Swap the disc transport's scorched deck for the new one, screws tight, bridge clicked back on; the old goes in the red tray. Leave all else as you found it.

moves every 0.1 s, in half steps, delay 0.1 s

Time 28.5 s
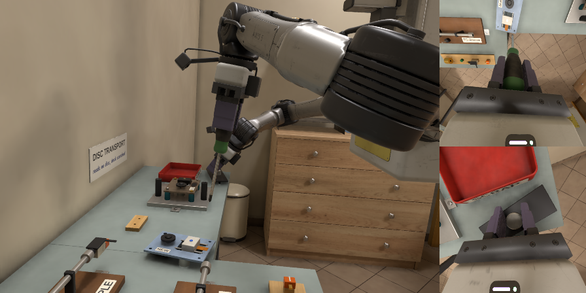C511 R498579538444582516526500596031e571530596 L501521409486599501526503597029e538498336

L461510608500508496500
L459510608500508496500
L459512608500508496500
L459512610500508496500
L461510610500508496500
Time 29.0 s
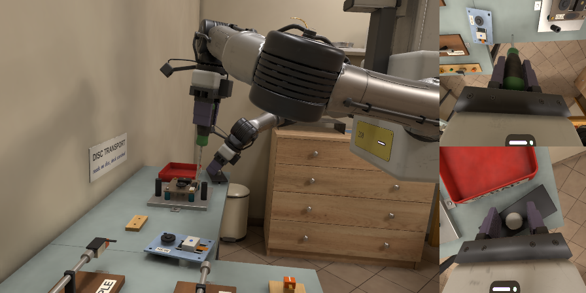C511 R498579538444582516526500596050e571530596 L491524438491600500533503594029e522497363

L461510608500508496500e473496611
L459510608500508496500e481494613
R500498500 L459510608502508496500e487498617
R500490500 L459510608502510498500e495498620
R500480500 L459510608500510498500
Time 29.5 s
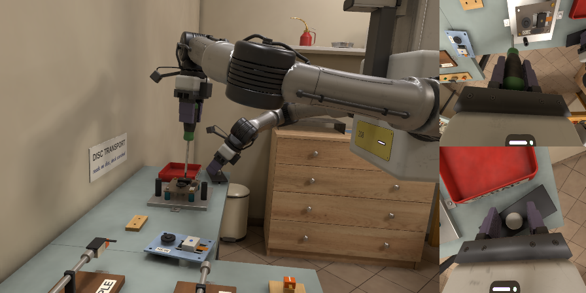C511 R498579538444582516526500596050e571530596 L481527466496600500540502592029e515496393

R500462500 L461510604500508496500
R500446502 L462514598500506496500
R500440502e498470506 L471518575502506498500
R500442500 L480522553
R500454498 L487520525500502500500
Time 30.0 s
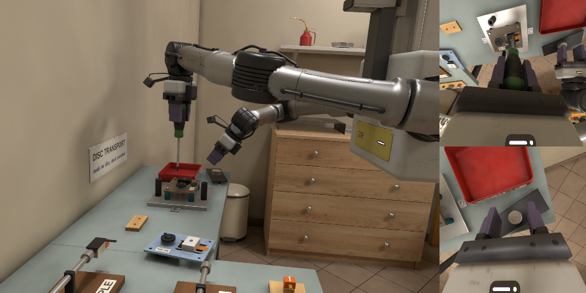C511 R498568538444582516526500596050e571526597 L471531492499600500546500589029e520497427

R500470498 L494516508
hold
hold
R500500500
hold
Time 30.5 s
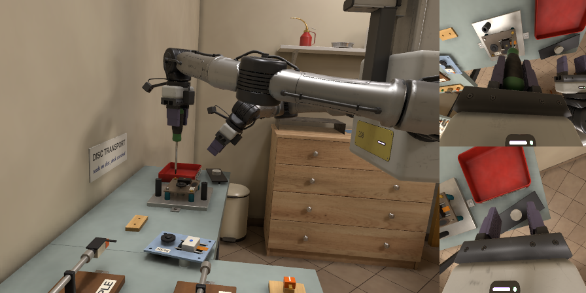C511 R498562538444582516526500596050e570523598 L470534496499600500547500588029e522498433

hold
L498504500500468500500
L498510498500436500500
L500514500500424500500
L500512500500428500500
L500510500500454500500e500500496
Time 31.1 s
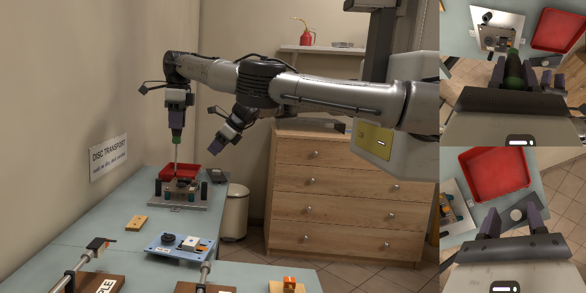C511 R498562538444582515526500596050e570523598 L470536496499600500506500600029e522500433

L500510500
L500510500
L500510500500492500500
L500508500500454500500
L500508500500414500500
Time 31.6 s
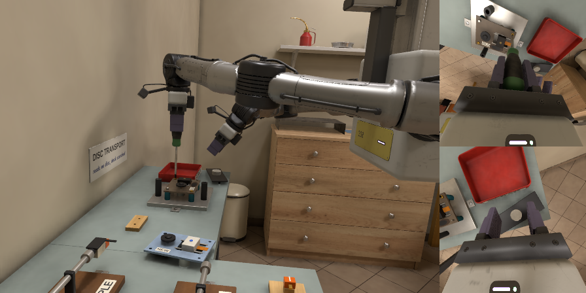C511 R498561538444582516526500596050e570523598 L470538496500600500486500599029e521500433

L500508500500392500500
L500508500500388500500e500502502
L500508500500386502500e500500496
L500508500500386502500e498502500
L500508500500386502500e498504500
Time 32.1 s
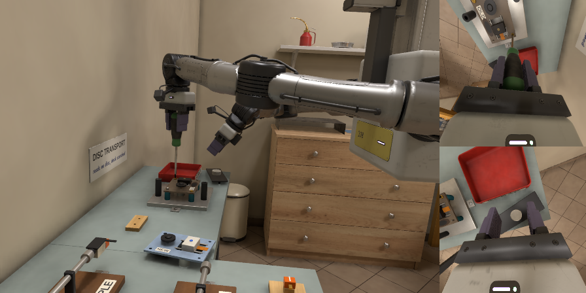C511 R498562538444582515526500596050e570523598 L470538496500600500410500545029e522500433

L500508500500386500500e500504500
R500500500 L498508500500386500500e502504500
L500508500500386502500e498504498
L500508500500386502500e498504496
L500508498500386502500e496504496
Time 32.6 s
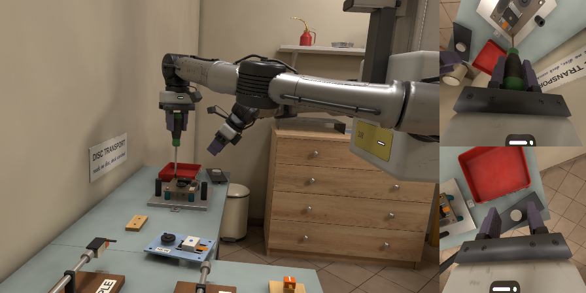C511 R498562538444582516526500596050e570523598 L470538496500600499416500446029e522500434

L498508498500386500500e500504496
L500508500500386500500
L500508500498386502500
L500508500498386502500
L500508498500386500500
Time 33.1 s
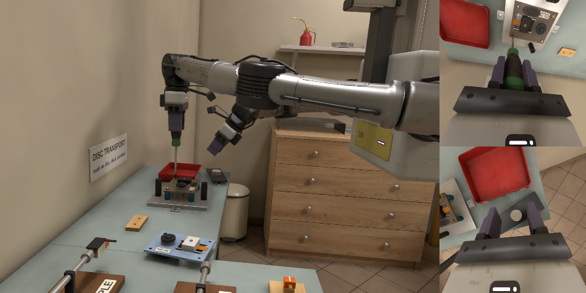C511 R498561538444582516526500596050e570523598 L469538496501600500503500400029e522501434

L500508498500384500500e498500494
L500508498500386502500
L502508500498386502500
L500508500498386500500
L500508500500386500500
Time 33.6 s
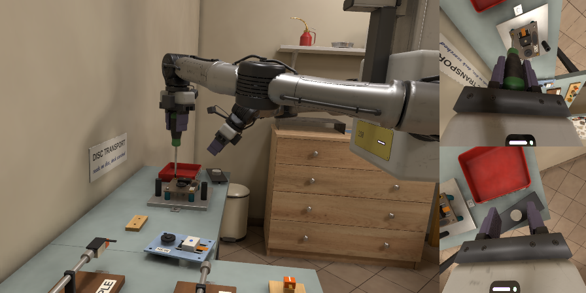C511 R498561538444582516526500596050e570523598 L470538496500600500587500451029e521501433

L500506498500386500500e498502496
L502506498500394502500
L502506500500430502500
hold
hold
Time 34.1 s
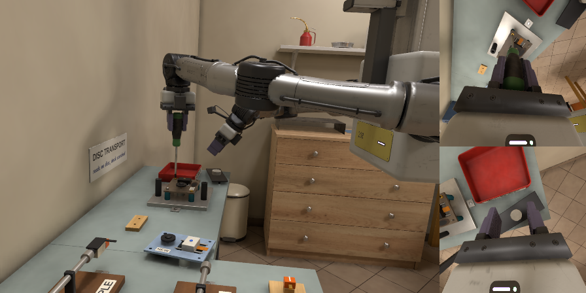C511 R498562538444582515526500596050e570523598 L470538495500600501595500530029e521501432

L500508500500500500500
L500506500
L500498500500506500500
L500492500500520500500
L500490500500558500500
L498494500500598500500
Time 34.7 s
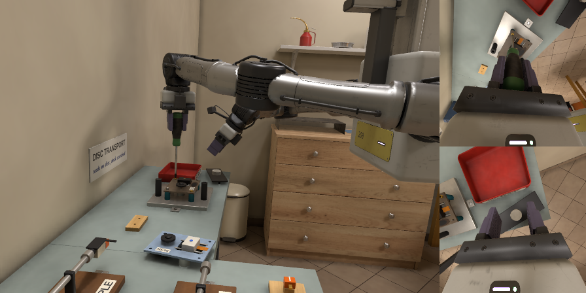C511 R498562538444582516526500596050e570523598 L470537496500600501597500525029e521501433

L498498500500618500500e502494502
L500500500500622500500
L500498500500622500500
L500500500500622500500
L500500500500624500500e500496502
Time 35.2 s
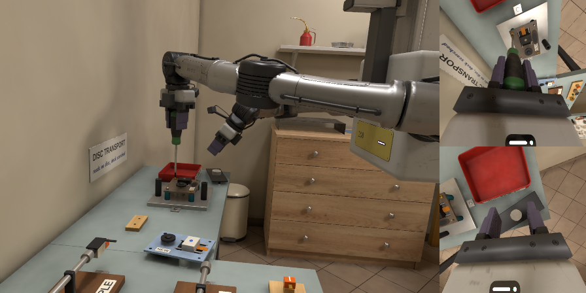C511 R498561538444582516526500596050e570523598 L469536495500600500573500432029e522500433

L500500500500624500500
L498498500500624500500
L500500500500622500500
L500500500500622500500
L500500500500624500500e500494502
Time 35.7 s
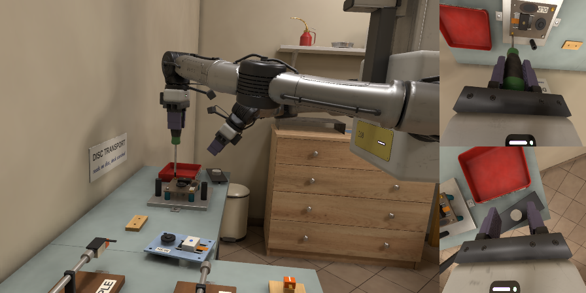C511 R498561538444582516526500596050e570523598 L469536495500600500471500404029e522500434

L500500502500624500500
L500498502500624500500
L500500500500622500500
L500500500500622500500
L500500500500624500500e500496498
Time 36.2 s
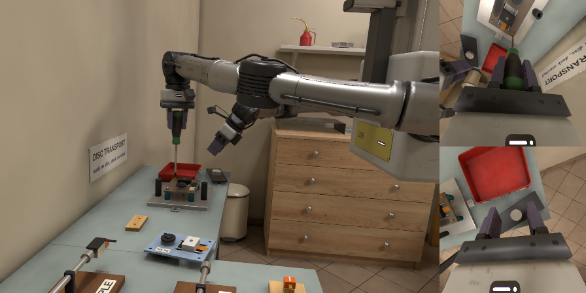C511 R498561538444582516526500596050e570523598 L469536496500600500401500485029e522500434

L500500500500624500500
L500498500500622502500
L500500500500620500500
L500502500500616500500e500498496
L500506500500602500500
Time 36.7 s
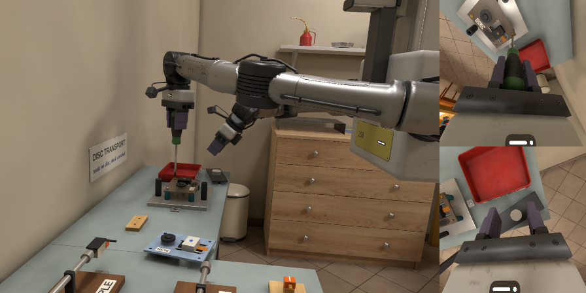C511 R498562538444582515526500596050e570523598 L470536496499600500443500582029e522500433

L500508500500564500500
L500510500500516500500
L500508500500454500500
L500508500500404500500
L500506500500380500500e500500502
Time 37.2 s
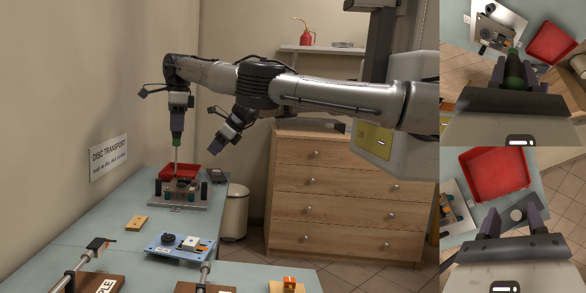C511 R498561538444582516526500596050e570523598 L470538496500600500475500597029e521501433

L500506500500376500500
L500506500500376502500
L500506500500376502500
L498506500500374500500e502500502
L498504500500374500500
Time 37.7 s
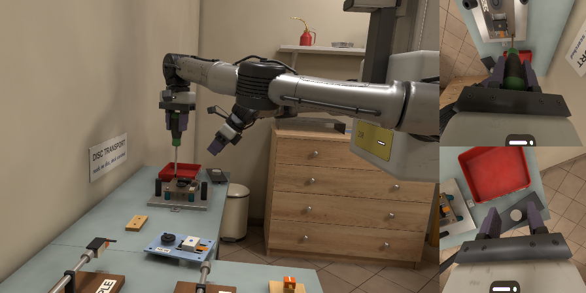C511 R498562538444582516526500596050e570523598 L470538496500600500403500523029e522501433

L500504500500374502500
L500504500500376502500
L498504500500376500500
L498504500500374500500e500500500
L500504500500374502500
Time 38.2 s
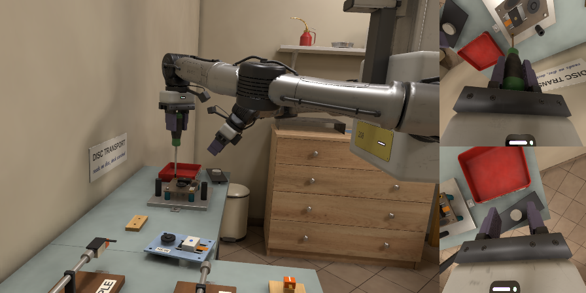C511 R498562538444582515526500596050e570523598 L469538496501600500437500423029e522501434

L500504500500374502500
L500504500500376500500e500500498
L500504500500376500500
L500504500500376500500
L500504500500376500500
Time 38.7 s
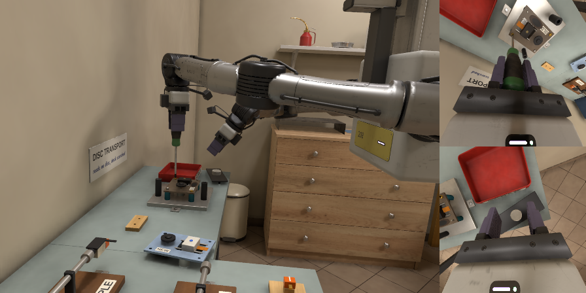C511 R498562538444582516526500596050e570523598 L469538496501600500543500410029e522501433

L500504500500378500500e500500494
L500504500500376500500
L500504500500376500500
L502504500500384502500
L502504500500426502500
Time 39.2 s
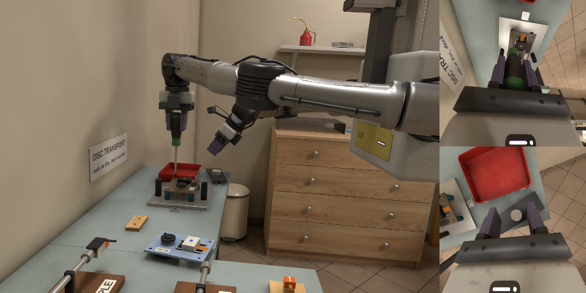C511 R498561538444582515526500596050e570523598 L469538495501600501600499498029e521501433

L500504500500470500500
hold
hold
L500496500500506500500
L500490500500520500500
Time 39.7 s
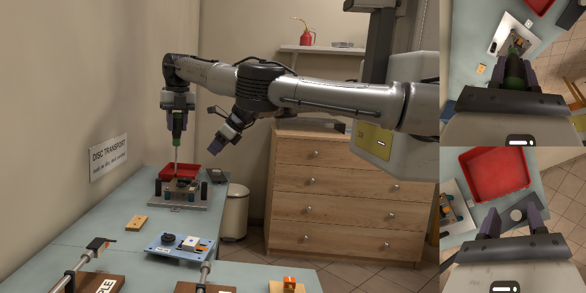C511 R498561538444582516526500596050e570523598 L470538496500600500595500531029e521501433

L500490500500558500500e502486502
L500494500500598500500
L498498500500618500500
L500500500500622500500
L500500500500624500500
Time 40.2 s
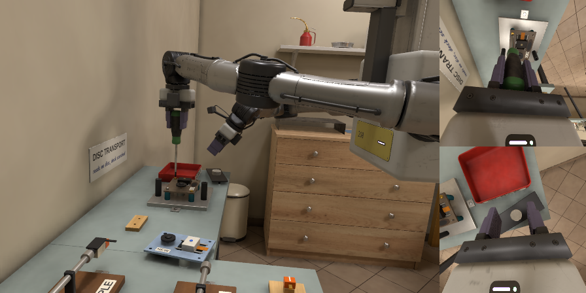C511 R498561538444582516526500596050e570523598 L469536495500600500595500470029e522500433

L500498500500622500500e502496498
L498500500500622500500
L498500500500624500500
L500500500500624500500
L500498500500622500500e502496498
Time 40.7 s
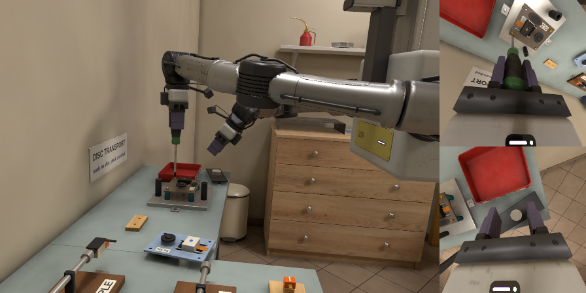C511 R498561538444582515526500596050e570523598 L469536495500600500515500401029e522500434

L500500500500622500500
L500500500500624500500
L500500502500624500500
L500498500500624500500e500494500
L500498500500622500500
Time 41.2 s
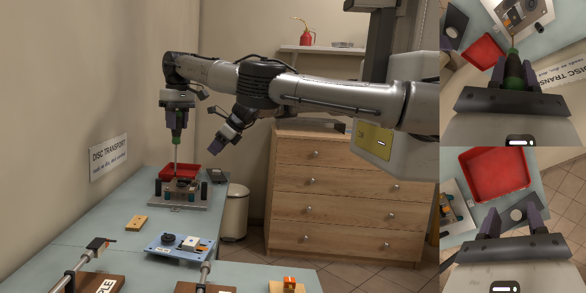C511 R498562538444582515526500596050e570523598 L469536496500600500417500444029e522500434

L500498500500622500500
L500500500500624500500
L500500502500624500500
L500500500500624500500e500496498
L500500500500622500500
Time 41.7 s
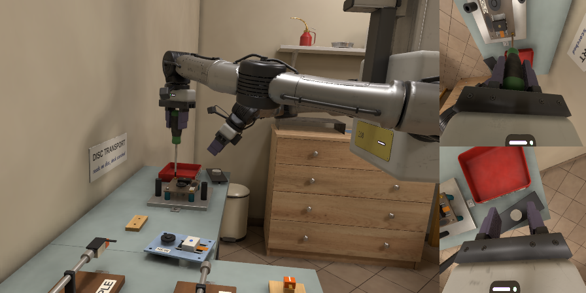C511 R498562538444582516526500596050e570523598 L469536496500600500413500550029e522500434

L500502500500614502500
L500506500500602500500
L500508500500564500500
L500510500500516500500
L500508500500454500500e500498496
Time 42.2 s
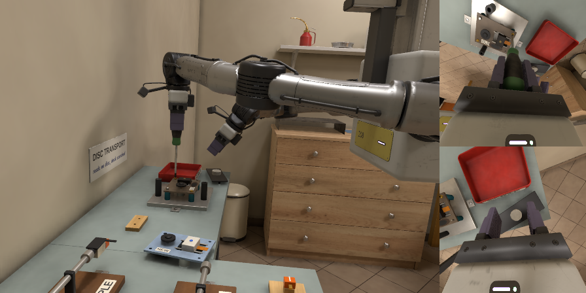C511 R498562538444582516526500596050e570523598 L470537496500600500487500599029e521501433

L500506500500406500500
L500504500500382500500
L500504500500376500500
L500504500500374500500
L500504500500376500500e500498502
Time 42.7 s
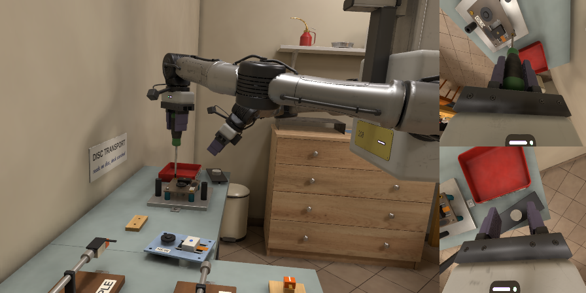C511 R498562538444582516526500596050e570523598 L469538496500600500422500563029e522501433

L500504500500376500500
L500504500500376502500
L500504500500374502500
L498504500500376500500
L498504500500376500500e500498504
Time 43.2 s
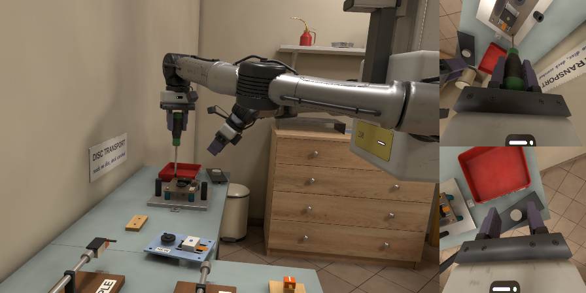C511 R498562538444582516526500596050e570523598 L470537496500600499410500457029e522501433

L500504500500376500500
L500504500500376502500
L500504500500376502500
L500504500500376500500e498500500
L500504500500376500500
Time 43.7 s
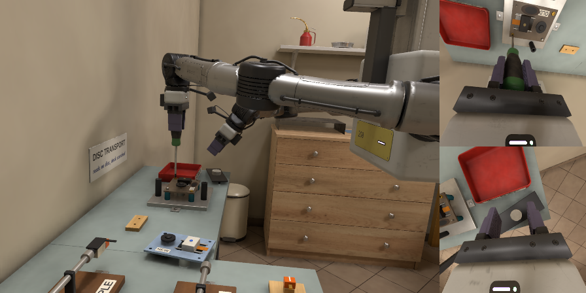C511 R498562538444582516526500596050e570523598 L470537496501600500499500400029e522501434

L500504500500376500500
L500504500500376502500
L500504500500376500500e500498494
L500504500500376500500
L500504500500376500500
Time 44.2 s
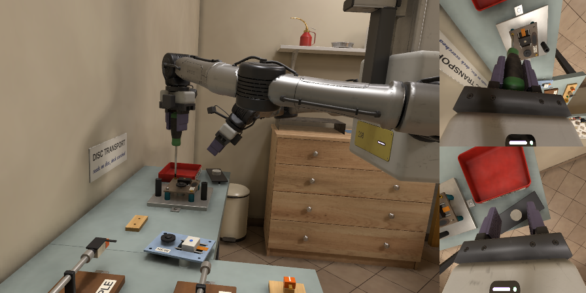C511 R498562538444582515526500596050e570523598 L470537496501600500589500455029e522501433

L502504500500384502500
L500504500500426502500
L500504500500470500500
hold
hold
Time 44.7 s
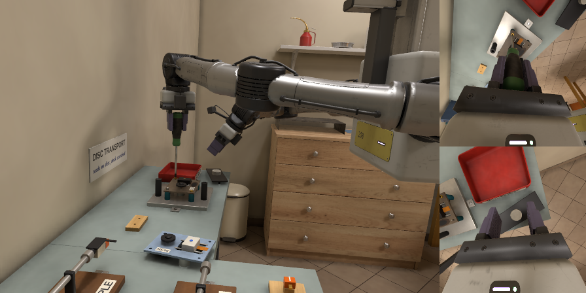C511 R498561538444582516526500596050e570523598 L470537496500600501595500531029e521501433

L500496500500506500500
L500488498500520500500
L500488500500558500500
L498494500500598500500e502492504
L500500500500618500500
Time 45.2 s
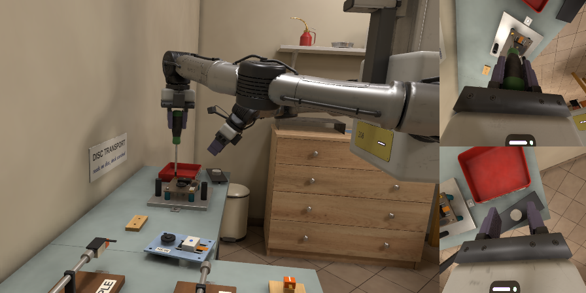C511 R498562538444582515526500596050e570523598 L470536495500600500599500512029e522500433

L500500500500622500500
L500500500500624500500
L500498500500624500500e500494504
L500500500500622500500
L498500500500622500500
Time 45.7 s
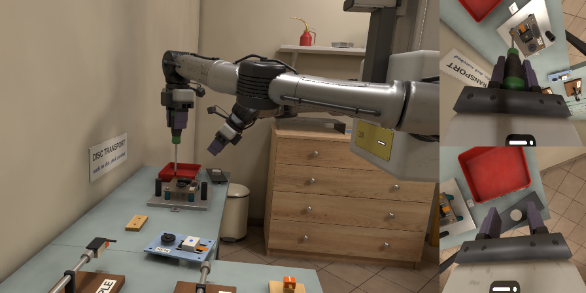C511 R498562538444582516526500596050e570523598 L470536496500600500556500417029e522500434

L500500500500622500500
L500498502500624500500
L500498500500624500500e500494500
L500500500500622500500
L498500500500622500500
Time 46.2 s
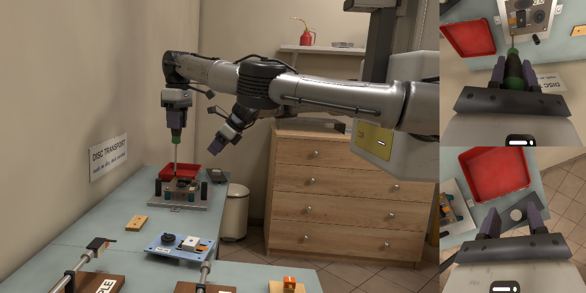C511 R498561538444582516526500596050e570523598 L470536496500600500449500414029e522500434

L500500500500624500500
R500500500 L500500502500624500500
L500500500500622500500e500494500
L500500500500622500500
L500498500500622502500
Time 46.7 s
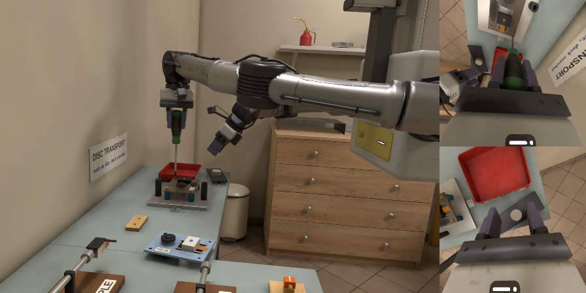C511 R498562538444582516526500596050e570523598 L470536496500600500400500508029e522500434

L500498500500624500500
L500500500500622500500
L500502500500616500500e500498494
L500506500500602500500
L500508500500564500500
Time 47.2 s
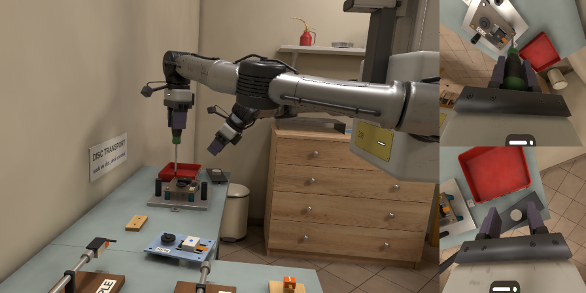C511 R498561538444582516526500596050e570523598 L470536496500600500461500592029e522500433

L500510500500516500500
L500506500500454500500
L500506500500404500500
L500504500500382500500e500496500
L500504500500378500500
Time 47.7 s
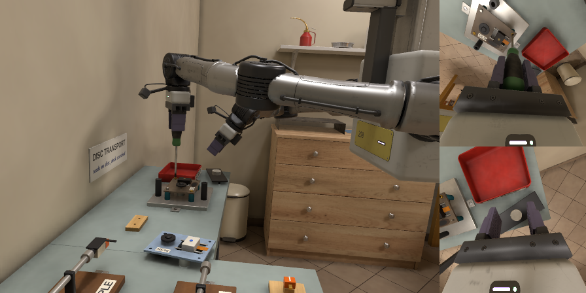C511 R498561538444582516526500596050e570523598 L469537496500600500456500590029e521501433

L500504500500376500500
L500504502500376500500
L500504500500376500500
L500502500500376502500
L500502500500376500500e500498502
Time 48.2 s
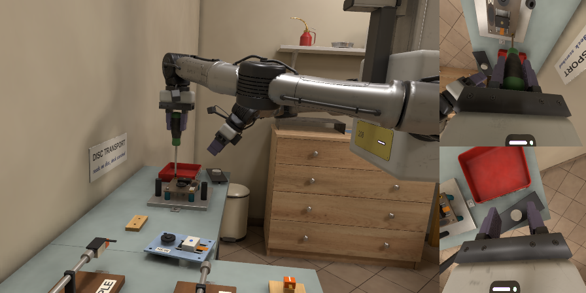C511 R498562538444582516526500596050e570523598 L469537496500600499400500500029e522501434

L498502500500376500500
L500502500500376500500
L500502500500378502500
L500502500500378502500e498498494
L498502500500378500500
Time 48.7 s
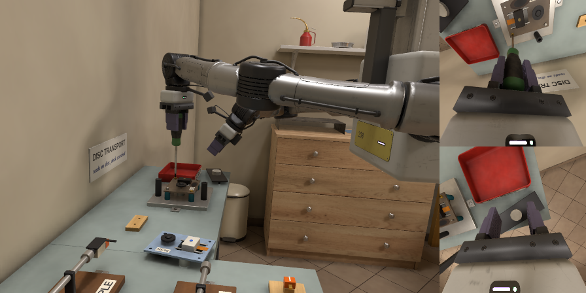C511 R498561538444582516526500596050e570523598 L470537496500600500456500410029e522501434

L498502500500376500500
L500502500500376502500
L500502500500378502500e498500492
L500502498500378500500
L500502500500376500500
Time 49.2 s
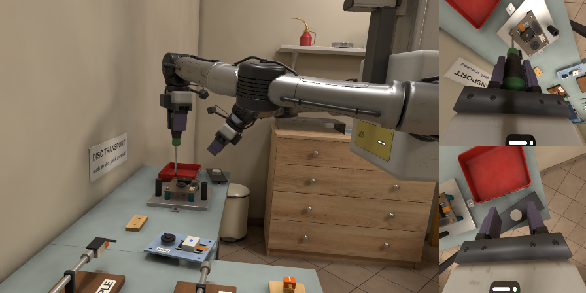C511 R498562538444582516526500596050e570523598 L470537496501600500561500421029e522501433

L500502500500376500500
L500502500500378500500e498498498
L500502500500386500500
L500502500500426502500
hold
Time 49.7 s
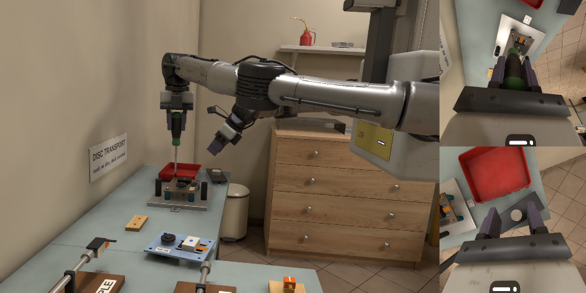C511 R498561538444582515526500596050e570523598 L469537495501600501598499519029e521501433

L500502500500496500500
hold
hold
L500494500500506500500
L500488500500520500500
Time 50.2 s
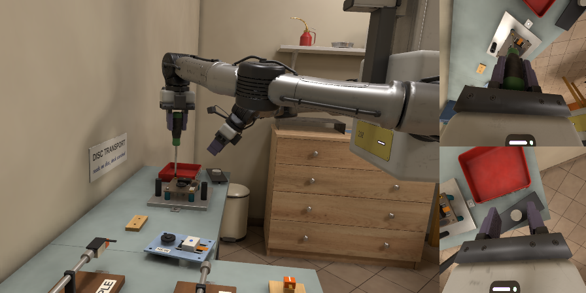C511 R498561538444582516526500596050e570523598 L469537496500600501595499531029e521501433

L500488500500560502500
L500494500500600502500
L500498500500618500500e502494500
L500500500500622498500
L500500500500624500500
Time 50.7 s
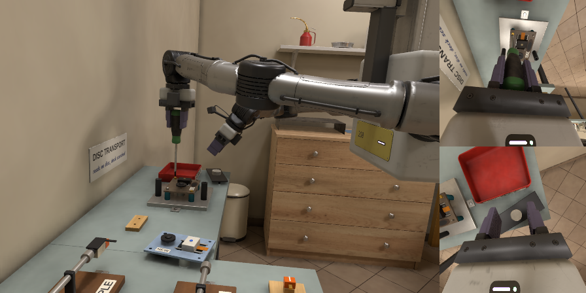C511 R498561538444582515526500596050e570523598 L470536496500600501595500470029e522500433

L500500500500622500500
L498498500500622500500
L498500500500624500500e502494506
L500500500500624500500
L500498500500622500500
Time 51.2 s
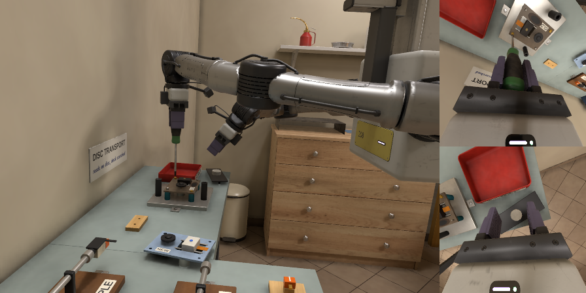C511 R498562538444582516526500596050e570523598 L469536496501600500514500401029e522500434

L500498500500622500500
L500500502500624500500
L500500500500624500500e500496498
L500500500500624500500
L500498500500622500500
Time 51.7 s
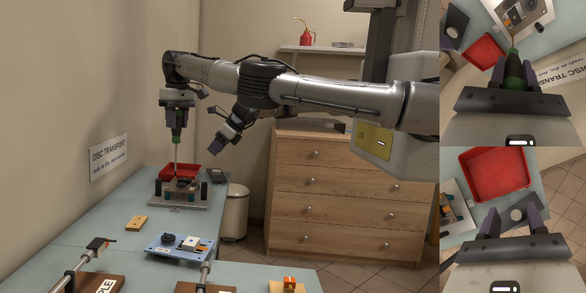C511 R498561538444582516526500596050e570523598 L470536496501600499417500444029e522500434

L500500502500622500500
L500500502500624500500e500496498
L500500500500624500500
L500500498500622500500
L500502500502622500500
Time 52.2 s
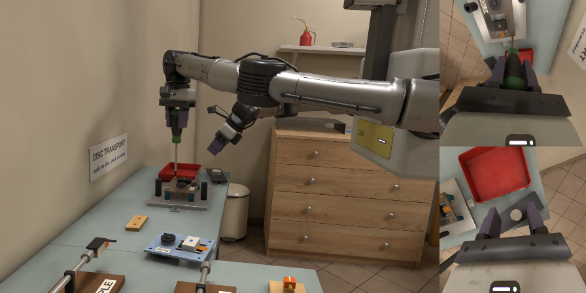C511 R498561538444582516526500596050e570522598 L470535496500600499414500550029e522499434

L502502500502616500500
L500504500500602500500
L498508500500562500500
L500510500500516500500e500498498
L500506500500454500500
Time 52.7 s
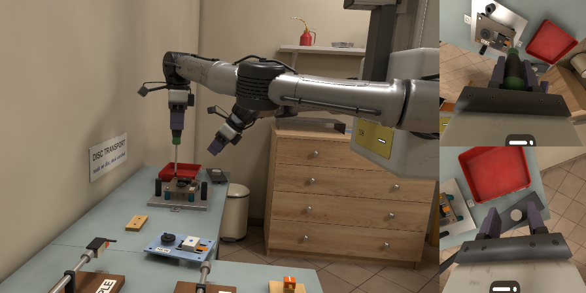C511 R498561538444582515526500596050e570522597 L469537496500600500487500599029e521501433

L500502500500406500500
L500502500500382500500
L500502502500378500500
L500502500500376500500e500498502
L500502500500376500500
